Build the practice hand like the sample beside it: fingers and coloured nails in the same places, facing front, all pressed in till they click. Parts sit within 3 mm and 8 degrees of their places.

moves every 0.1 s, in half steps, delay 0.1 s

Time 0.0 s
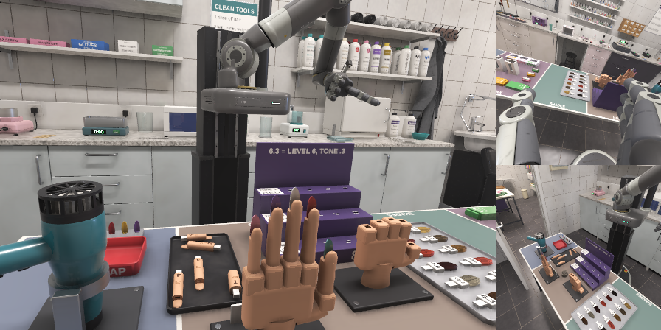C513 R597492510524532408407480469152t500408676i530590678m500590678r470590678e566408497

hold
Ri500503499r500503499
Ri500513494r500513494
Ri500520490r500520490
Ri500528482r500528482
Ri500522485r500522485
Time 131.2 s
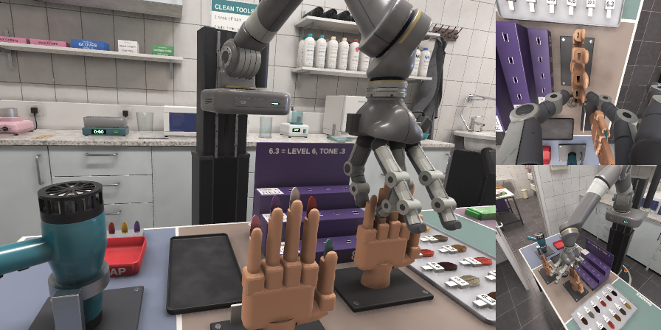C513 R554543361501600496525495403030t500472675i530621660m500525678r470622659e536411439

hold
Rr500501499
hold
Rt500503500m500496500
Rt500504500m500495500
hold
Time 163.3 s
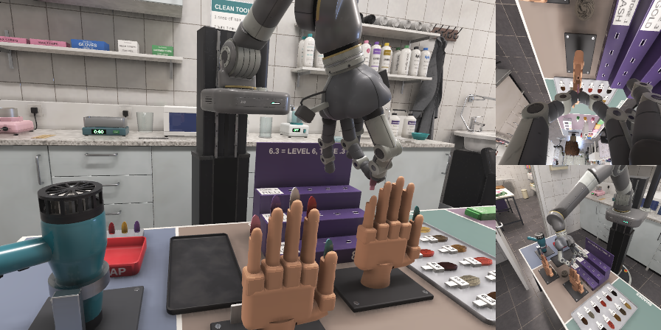C513 R553528363540591507475503597000t500488675i530594676m500508677r470605672e529407438

R497508497502500486500
R493514496507500477500
R491518495508500471500
R490520497507500469500
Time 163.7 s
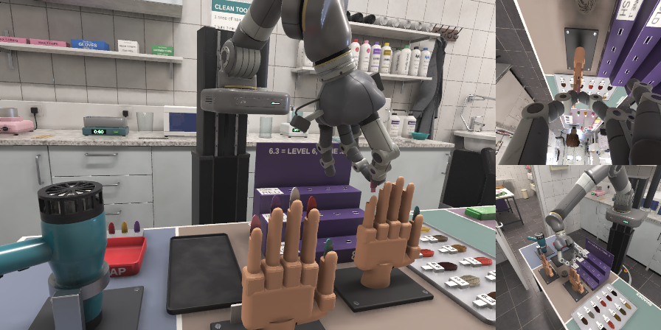C513 R552530362551585510476503597000t500488675i530594676m500508677r470605672e522410431

R492520500506500473500
R494514498504500480500
R499512498503500490500
R498508499
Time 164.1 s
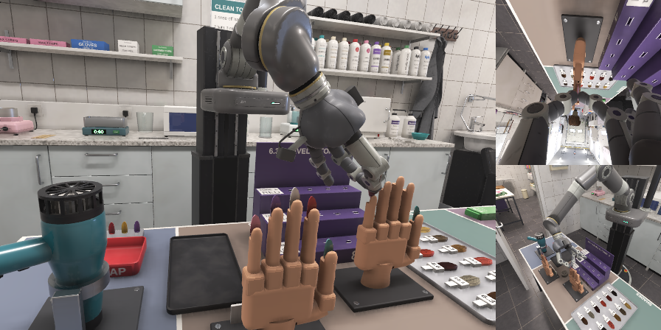C513 R551533362565575513476503597000t500488675i530594676m500508677r470605672e515416425

R496506501
R494502500
R492502498
R494500498498500506500
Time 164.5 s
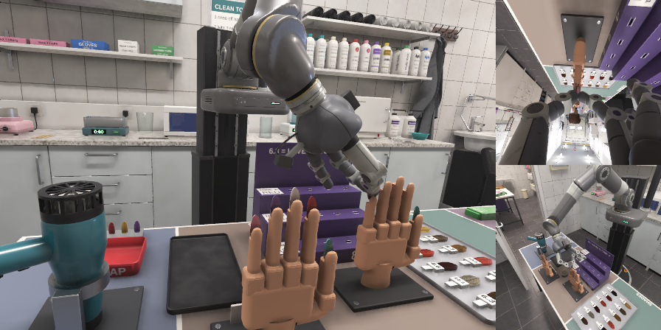C513 R550534362566574514476503597000t500488675i530594676m500508677r470605672e514416424

R500498500497500512500
R508496502494500521500
R512498503494500529500
R512498503494500529500
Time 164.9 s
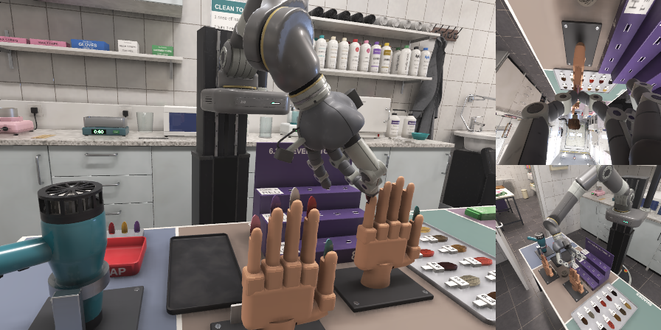C513 R550534362557582511476503597000t500488675i530594676m500508677r470605672e522413429

R510498503492500527500
R508500502494500521500
R506500502496500513500
R504502499
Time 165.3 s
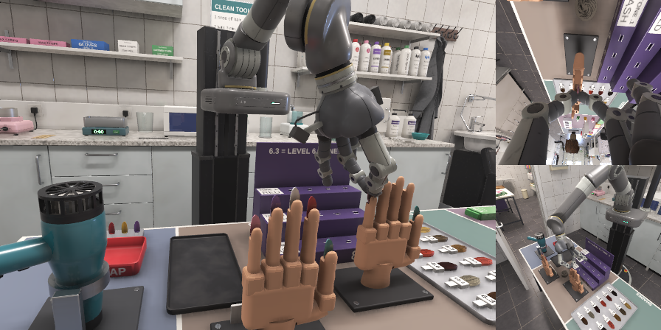C513 R552534362542590508475503597000t500488675i530594676m500508677r470605672e529411434

R502502499
hold
hold
Rt500509496m500486494r500502499
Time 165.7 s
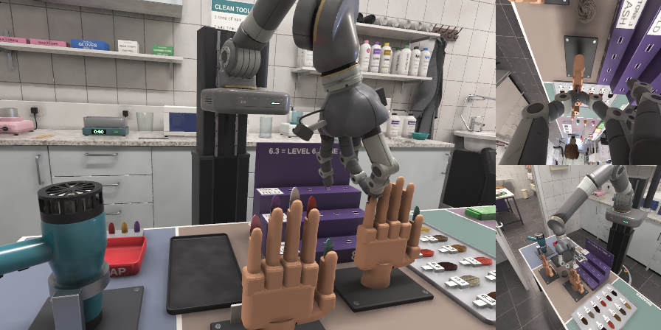C513 R552535362540591507475503597000t500488675i530594676m500508677r470605672e530411435

R500500500t500499500m500499500r500501500
Rt500498500m500501500
Rt500497500m500502500
Rt500497499m500503499
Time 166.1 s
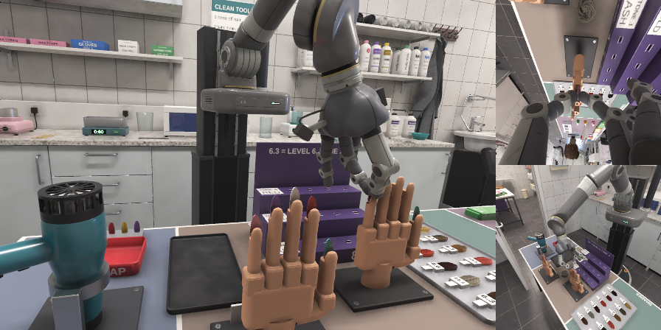C513 R552535362540591507475503597001t500486675i530594676m500510678r470605672e530411435

Rt500494500i500509496m500507500r500506496
Ri500519490m500507500r500512491
Ri500518490r500510493
Rt500498501i500516490r500513490
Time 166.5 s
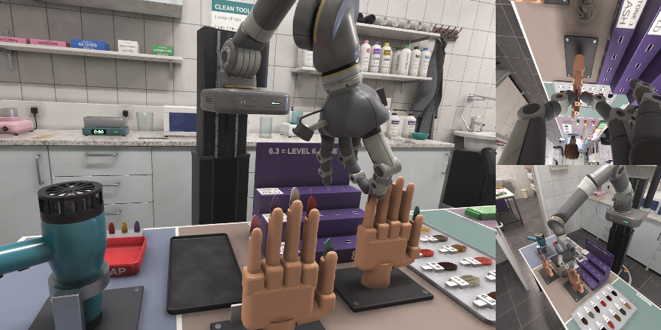C513 R553535362540591507475503597012t500481675i530606670m500516678r470610669e530411435

Ri500513491r500511491
R500498500i500511492r500507495
R500492500i500507494r500505496
R500484500r500505496
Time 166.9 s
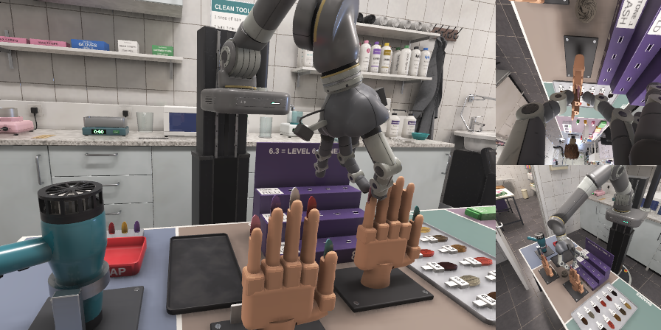C513 R553534362540591507475503597015t500480676i530622659m500518678r470619662e530410435

R501476498r500505495
R503476490i500504496
R506486479r500503497
R507500477i500505496r500503497
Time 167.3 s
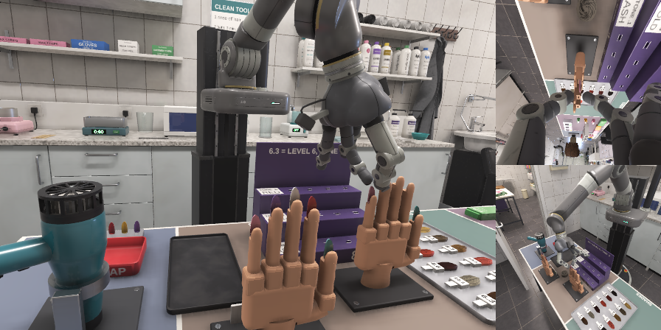C513 R553529361540591507475504597015t500480676i530621660m500518678r470620661e530410436

R504510485i500503497r500503497
R502514492i500503497r500503497
R501514498i500501499r500503497
R500514500r500503497
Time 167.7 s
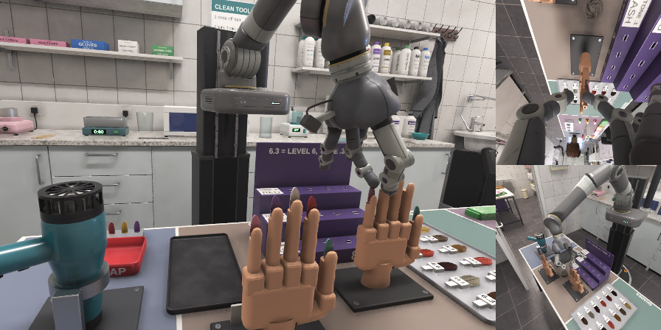C513 R554531357540591507475503597014t500480676i530624657m500517677r470619662e530413434

R499510502m500502501r500503497
R501506502m500504502r500503497
Rm500505503r500504497
Rm500506503
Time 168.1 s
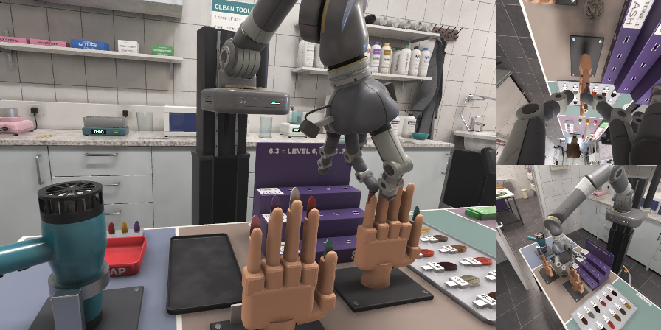C513 R554533357540591507475503597011t500480676i530625657m500514676r470616664e530413433

Rm500507503
Rm500508503r500505496
R501502502m500509503r500505496
R501496502r500504496
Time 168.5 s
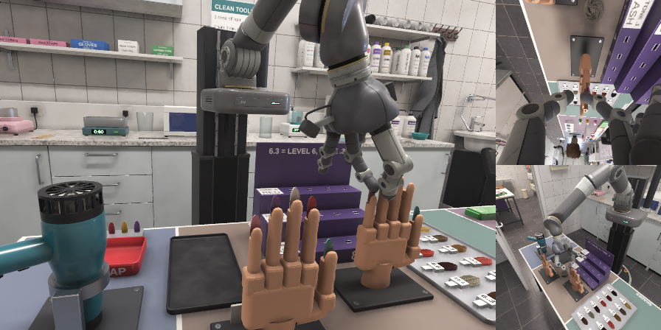C513 R554533357540591507475503597011t500480676i530625657m500515677r470622659e530413433

R503490503m500510503
R503482505m500510503r500503497
R500482506m500508502r500503497
R498486506
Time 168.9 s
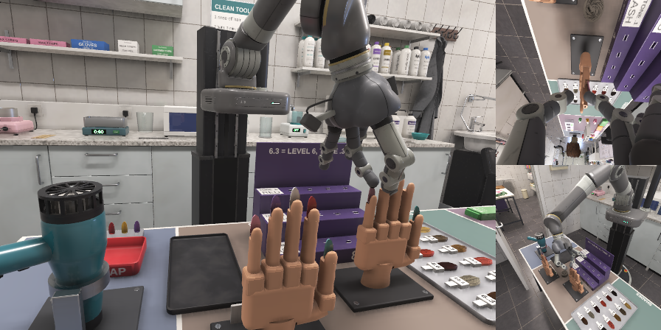C513 R554530358540591507475503597020t500480676i530625657m500523680r470621660e530411435

R499490504m500502500
Rm500496499
Rm500494498r500503497
Rm500494498
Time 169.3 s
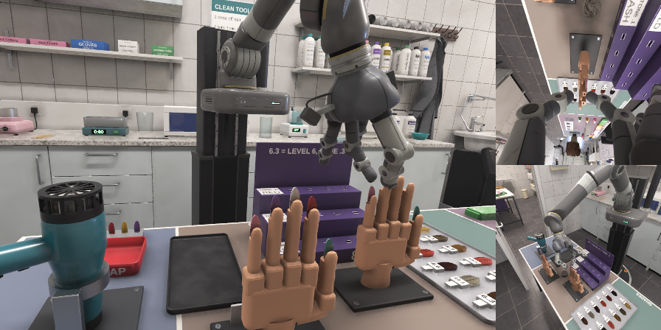C513 R554528359540591507475503597019t500480676i530625657m500522679r470620661e530410436

hold
Rr500503497
hold
R500504500r500503497
R500506500r500503497
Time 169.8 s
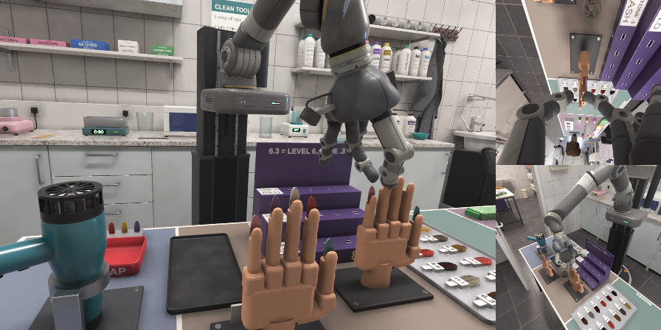C513 R554529359540591507475503597016t500480676i530625657m500519678r470618663e530410435

R500510500r500503497
R500514500r500503497
R500516500r500504496
R498520499
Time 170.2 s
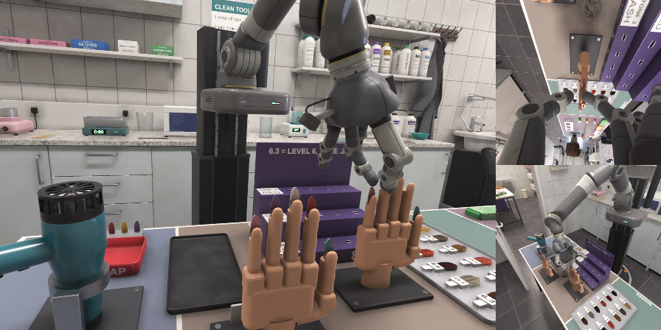C513 R554531359540591507475503597013t500480676i530625657m500516677r470616665e530411435

R500520500r500506495
R502514501m500505503
R501514502m500506504
Rm500507504r500505496
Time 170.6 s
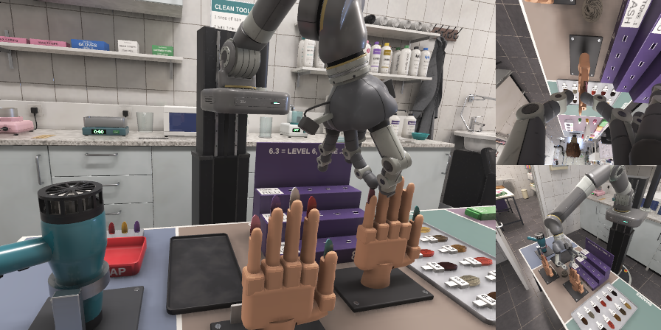C513 R553532358540591507475503597010t500480676i530625657m500513675r470618663e530412434

Rm500508505r500505496
Rm500510505r500505496
Rr500505496
R502508501m500511505
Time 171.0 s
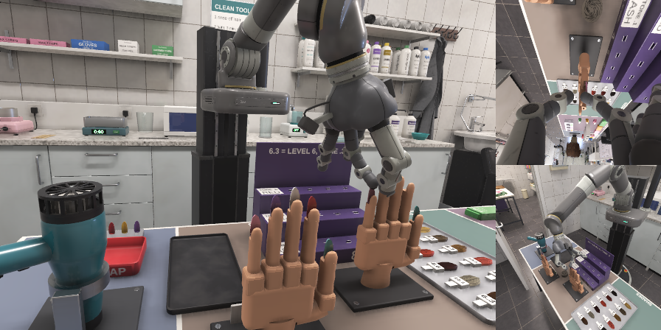C513 R553531358540591507475503597011t500480676i530625657m500514676r470623659e530412434

R499498502m500512505
R482486505492500498500m500512505
R456478510485500494500m500511504r500502498
R421488513477500492500m500507502
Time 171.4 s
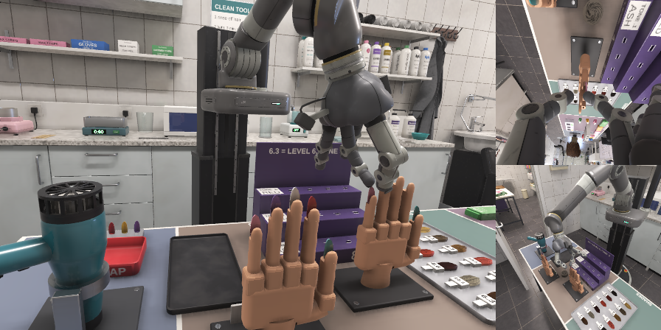C513 R549529359542591502475509596021t500480676i530625657m500524681r470623659e527407436

R398508515474500490500m500496498
R391520517473500492500m500493497
R393522518472502496500m500493497
R395524520475502499500r500503497
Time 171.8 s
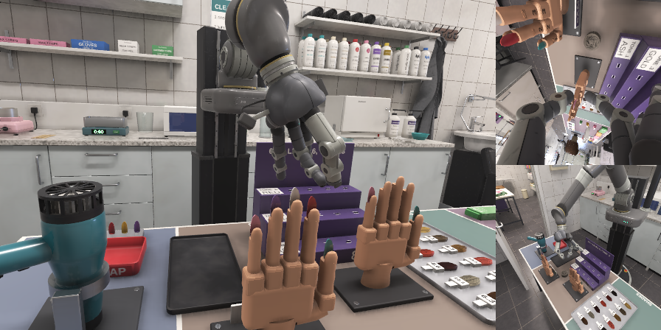C513 R526532362547587483477531592017t500480676i530625657m500520679r470623659e512399438

R395528524479500500500
R393532524481500503500
R391532525484502506500
R390532527490502507500
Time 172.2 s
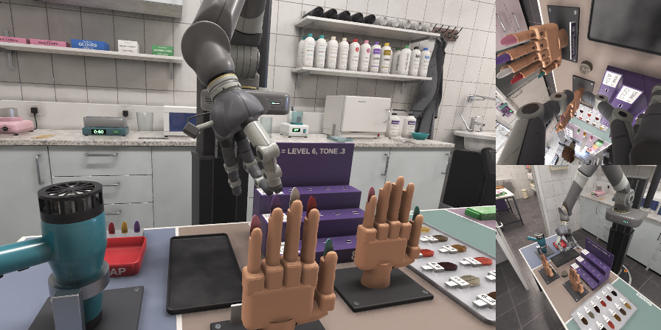C513 R502538367545584470477544587015t500480676i530625657m500518678r470622659e499398435

R390534529493502509500e457516482
R387536531497502510500e460520480
R389536533501502511500
R388534535506502510500
